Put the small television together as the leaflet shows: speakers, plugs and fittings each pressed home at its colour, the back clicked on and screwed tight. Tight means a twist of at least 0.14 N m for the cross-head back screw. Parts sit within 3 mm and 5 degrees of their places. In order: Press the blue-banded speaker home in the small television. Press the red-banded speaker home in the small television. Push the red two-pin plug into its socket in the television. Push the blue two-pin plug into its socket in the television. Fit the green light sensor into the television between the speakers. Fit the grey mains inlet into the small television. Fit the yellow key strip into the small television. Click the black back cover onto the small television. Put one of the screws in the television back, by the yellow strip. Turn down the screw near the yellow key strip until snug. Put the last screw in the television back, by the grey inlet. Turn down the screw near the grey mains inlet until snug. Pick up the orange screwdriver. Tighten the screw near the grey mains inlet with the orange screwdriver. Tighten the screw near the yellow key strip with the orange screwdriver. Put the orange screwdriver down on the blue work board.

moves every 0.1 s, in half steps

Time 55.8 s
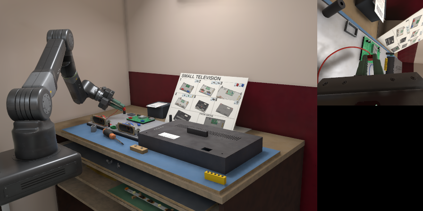C513 R448596662587549497546415476012e388499605

R522496487568480503500
R522500484566484519500
R520502483564488531500
R518506483560494540500
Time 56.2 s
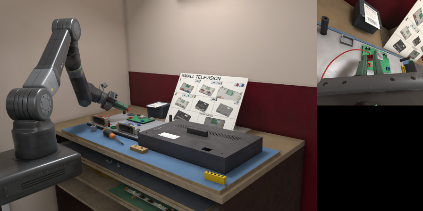C513 R452597659580551531559440445012e400488596

R516508482556500549500
R516514482549504552500
R516518482541506548500
R512516487527506538500
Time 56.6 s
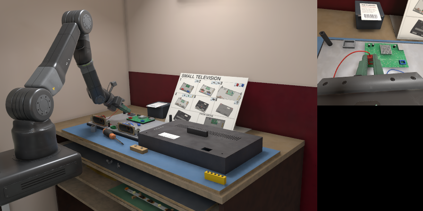C513 R454600656563560549570482431012e415482587

R510512490515506524500
R505506496507504510500
hold
R502498501502500501500
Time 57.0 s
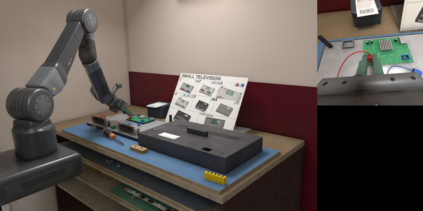C513 R456603654555564553569500428012e419482584

hold
hold
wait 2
R500496497
R501496498
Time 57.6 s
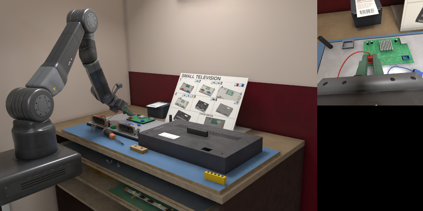C513 R456602655555564553569500428012e419482584

hold
hold
R498498499
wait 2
R500502497
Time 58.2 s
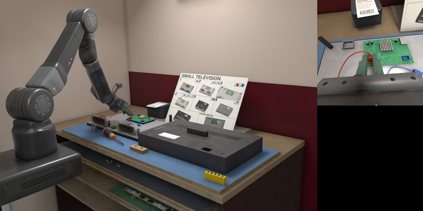C513 R456602655555564553569500428012e419482584

R500506497498498499500
R498512499
R498516499
R500522497
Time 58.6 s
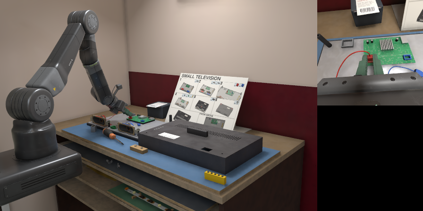C513 R456604655555564553570499429012e420484586

R500526497
R500528497
R500528497
hold
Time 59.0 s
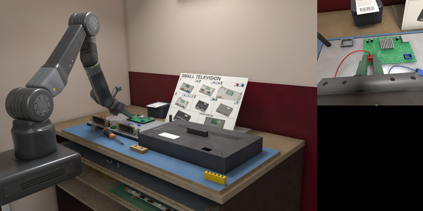C513 R456606655556562555570500428012e421485587

hold
R498514499
R498508499
R498500499
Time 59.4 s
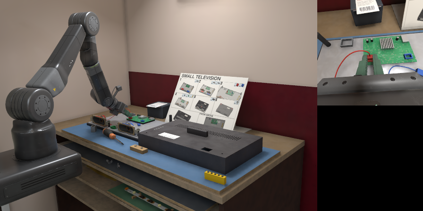C513 R456606655556563554570500428012e421485587

R500494497
hold
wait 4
R498496499
R498498499501500498510
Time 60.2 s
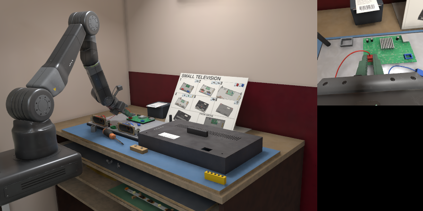C513 R456606655555565553570499429012e420484586

hold
hold
hold
hold
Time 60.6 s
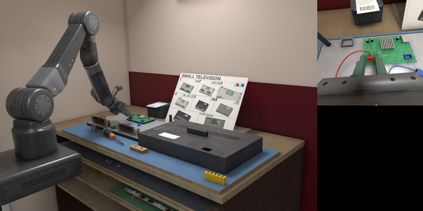C513 R456606655555564553570499429022e420484586

hold
R498498496
R496494492
R491488488
R485482484497500500500
